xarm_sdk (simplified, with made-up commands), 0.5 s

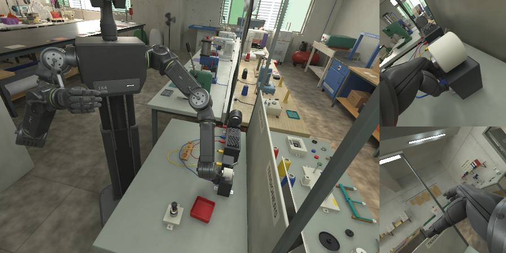R 463 -81 564, 21 98 2, 92 -20 33, 81, tips 13 -10 103, 18 89 104, 3 90 105, -11 90 102, -24 88 86. L 483 369 58, 9 20 -98, 76 -65 -6, 13, tips 9 -29 104, 17 -54 107, 4 -54 108, -11 -48 103, -23 -44 92. Base. Camera 1001 -85 798, -74 39 -54, 42 90 8
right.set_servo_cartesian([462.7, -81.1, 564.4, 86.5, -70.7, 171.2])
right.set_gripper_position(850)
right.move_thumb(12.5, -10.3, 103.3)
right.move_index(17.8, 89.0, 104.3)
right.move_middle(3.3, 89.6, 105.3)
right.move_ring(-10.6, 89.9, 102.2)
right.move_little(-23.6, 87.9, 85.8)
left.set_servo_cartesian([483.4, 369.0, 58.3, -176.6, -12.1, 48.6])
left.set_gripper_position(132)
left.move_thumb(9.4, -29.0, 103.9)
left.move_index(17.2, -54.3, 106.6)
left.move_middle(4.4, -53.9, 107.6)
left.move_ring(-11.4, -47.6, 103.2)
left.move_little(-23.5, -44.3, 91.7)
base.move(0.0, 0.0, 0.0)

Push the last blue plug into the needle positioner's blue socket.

right.set_servo_cartesian([466.5, -78.4, 563.2, 86.6, -70.7, 171.0])
left.set_servo_cartesian([479.4, 365.1, 55.9, -176.7, -12.7, 48.4])
left.set_gripper_position(3)
left.move_thumb(15.9, -56.9, 92.1)
left.move_index(17.0, -34.3, 99.6)
left.move_middle(3.6, -37.8, 101.5)
left.move_ring(-10.0, -41.3, 100.5)
left.move_little(-23.5, -43.8, 91.7)
base.move(0.2, 0.2, 0.0)
